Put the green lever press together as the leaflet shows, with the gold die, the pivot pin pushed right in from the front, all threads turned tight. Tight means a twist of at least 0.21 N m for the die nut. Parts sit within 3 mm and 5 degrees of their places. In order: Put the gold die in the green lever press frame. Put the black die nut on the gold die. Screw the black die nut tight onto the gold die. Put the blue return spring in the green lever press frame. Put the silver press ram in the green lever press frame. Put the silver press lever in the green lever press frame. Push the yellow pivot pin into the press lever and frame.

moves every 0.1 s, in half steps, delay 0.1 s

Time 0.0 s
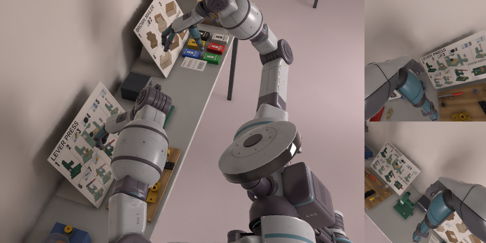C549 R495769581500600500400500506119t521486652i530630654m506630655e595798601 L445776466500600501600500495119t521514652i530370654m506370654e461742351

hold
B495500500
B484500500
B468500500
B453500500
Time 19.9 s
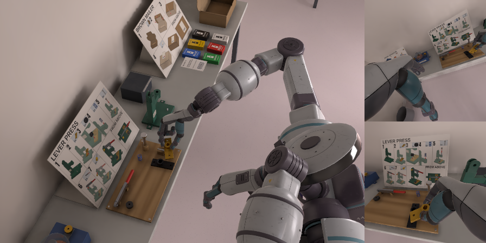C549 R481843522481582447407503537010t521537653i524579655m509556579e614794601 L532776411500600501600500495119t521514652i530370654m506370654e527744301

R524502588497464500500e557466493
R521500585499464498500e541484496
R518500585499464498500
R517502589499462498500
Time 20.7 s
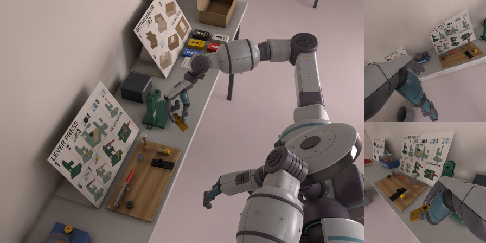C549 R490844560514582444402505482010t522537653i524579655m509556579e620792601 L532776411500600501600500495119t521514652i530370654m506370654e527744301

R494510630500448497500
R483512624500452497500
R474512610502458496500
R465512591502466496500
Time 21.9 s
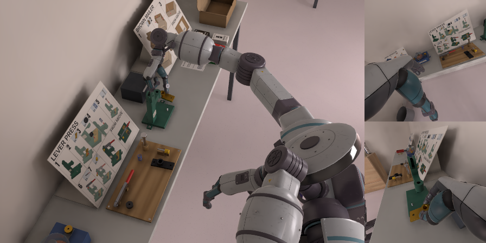C549 R468849596539581457421506439010t523537653i524579655m509556579e566811593 L531776411500600501600500495119t521514652i530370654m506370654e527744301

R481500448
R497498447
R505500454
R507500465
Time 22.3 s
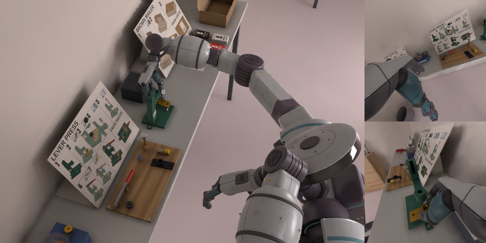C549 R466849586540581458421507439010t523537653i524579655m509556579e568812593 L531776411500600501600500495119t521514652i530370654m506370654e527744301

hold
hold
R500500500
Re498494501
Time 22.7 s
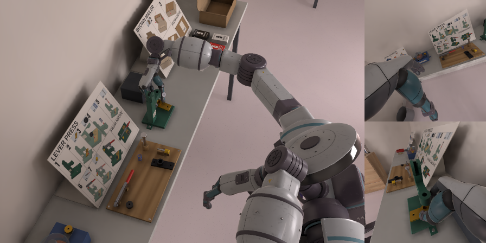C549 R467850584539581457421506439010t523537653i524579655m509556579e570812594 L531776411500600501600500495119t521514652i530370654m506370654e527744301

hold
hold
R494494500503496500500
R492492499507492502500
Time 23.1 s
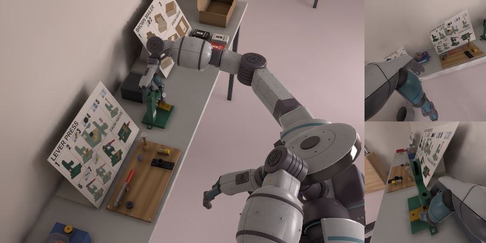C549 R467849584540582458421507438010t523537653i524579655m509556579e569812594 L531776411500600501600500495119t521514652i530370654m506370654e527744301

R492498499
R497510500
R501516502
R501514502
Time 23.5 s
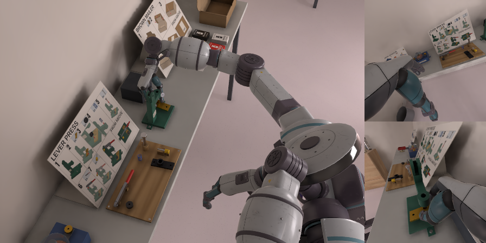C549 R465851584540583461423508436010t523537653i524579655m509556579e567812593 L531776411500600501600500495119t521514652i530370654m506370654e527744301

R500508500
Rt501514497
hold
R500498500
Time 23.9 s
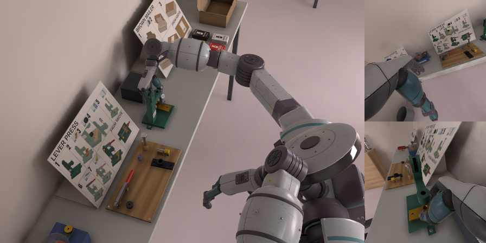C549 R466852584540583461423508436010t522537653i524579655m509556579e568813593 L531776411500600501600500495119t521514652i530370654m506370654e527744301

hold
R500500500500498500500
R499502498498494501500
R499502498500494503500
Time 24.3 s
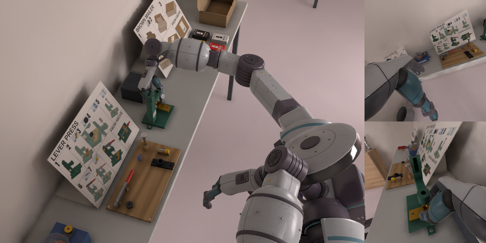C549 R466853584541583461424507435010t522537654i524579655m509556579e567813593 L531776411500600501600500495119t521514652i530370654m506370654e527744301

R500502500500498500500
R501502502500504500500
R501502504500508500500
R500502503
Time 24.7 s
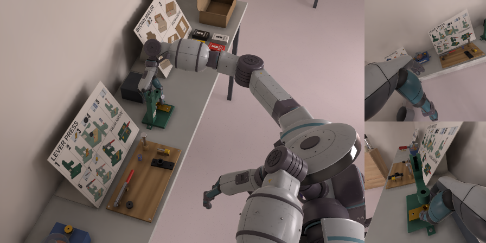C549 R466853584540583461423507436010t522537654i524579655m509556579e568813593 L531776411500600501600500495119t521514652i530370654m506370654e527744301

R500504500500500500500
R499508498500496500500
R497510500500496500500
R497508503
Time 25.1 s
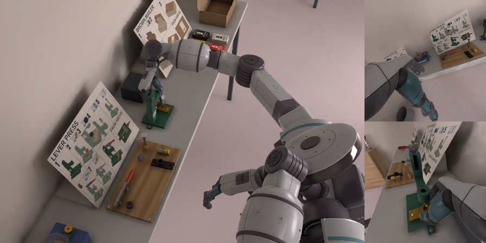C549 R465855584540583461424507435010t522537654i524579655m509556579e567814593 L531776411500600501600500495119t521514652i530370654m506370654e527744301

R498504501500498500500
R498502501
hold
hold
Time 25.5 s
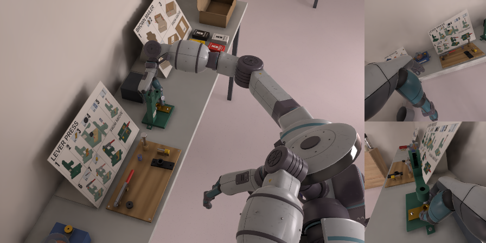C549 R465855584540583462425507435010t522537654i524579655m509556579e567814593 L531776411500600501600500495119t521514652i530370654m506370654e527744301

Rt501511497i501489497
Rt500504499i500496499
Rt500499500i500501500
hold
Ri500501500
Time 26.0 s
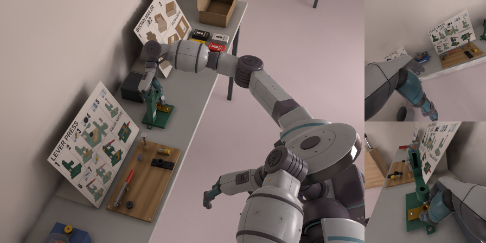C549 R465855584540583462425507435013t522535654i523581655m509556579e566814593 L531776411500600501600500495119t521514652i530370654m506370654e527744301

Rt501500500i500501500
Rt501498500i500503500
Rt500493500i499507500m500499504
Rt500493499m500499508
Rt499496499i499503500m500498509
Rt499500500m500500507
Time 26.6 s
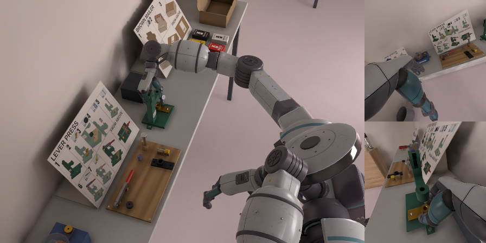C549 R465855584540583462425507435022t522528653i523587655m509554585e566814592 L531776411500600501600500495119t521514652i530370654m506370654e527744301

Rm500500506
R498498501t500501500m500500503
R491482508m500500502
R482462516
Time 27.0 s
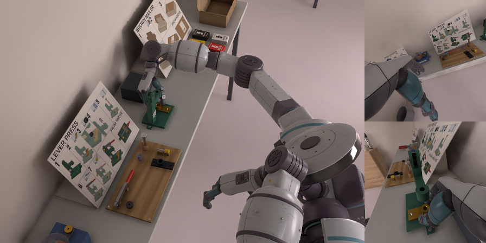C549 R465855585540583462424507435021t521529653i522587655m509554592e565814592 L531776411500600501600500495119t521514652i530370654m506370654e527744301

R471440525501500502500m500501501
R464426529504498505500e450468480
R459416525507498505500e444460475
R458410518508498506500e441454475
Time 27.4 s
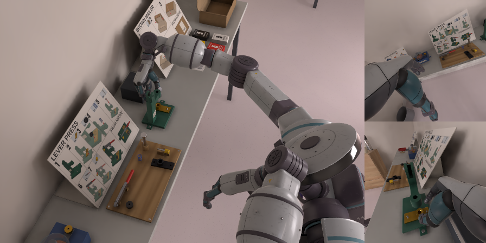C549 R459843590539584463425506435021t521529653i522587655m509554593e556808588 L531776411500600501600500495119t521514652i530370654m506370654e527744301

R458414507509496508500
R461420494512496511500
R465432478515496511500
R470442462515496511500
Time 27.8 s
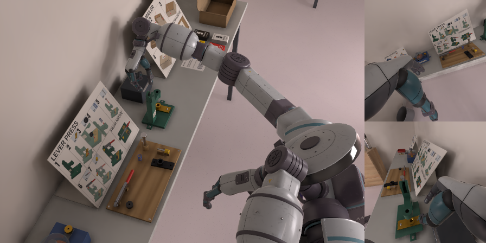C549 R450825590534589470425506434021t521529653i522587655m509554593e547801584 L531776411500600501600500495119t521514652i530370654m506370654e527744301

R474454443513496512500
R476464430513496515500e518492511
R482476415514494517500e526500515
R486486401516494518500e530504516
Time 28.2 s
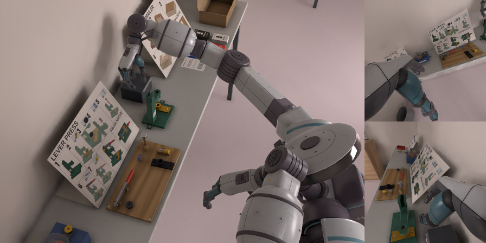C549 R444817577526595481427506432021t521529653i522587655m509554593e550799586 L531776411500600501600500495119t521514652i530370654m506370654e527744301

R488498383516496518500e530508516
R491506370514496519500e525512513
R495514366514494519500e519512510
R497520365514494519500e514512507
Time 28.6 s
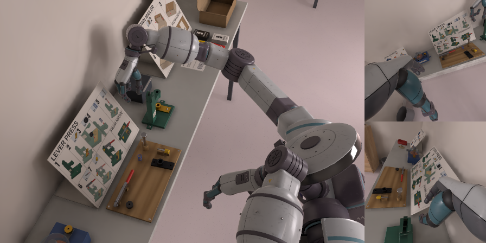C549 R442818553514599493429505430021t521529653i522587655m509555593e554800588 L531776411500600501600500495119t521514652i530370654m506370654e527744301

R499528365513496518500e505508503
R501532364510496518500
R502532365510496518500
R503536367512496516500
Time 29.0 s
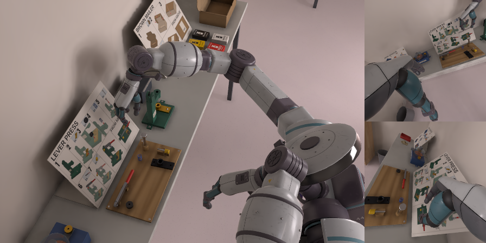C549 R441823529503600502431504428021t521529653i522587655m509555593e553803587 L531776411500600501600500495119t521514652i530370654m506370654e527744301

R502538368512496516500e474510485
R503542370512494516500e467508481
R505542368512494516500e461512476
R506544370512496516500e451516468
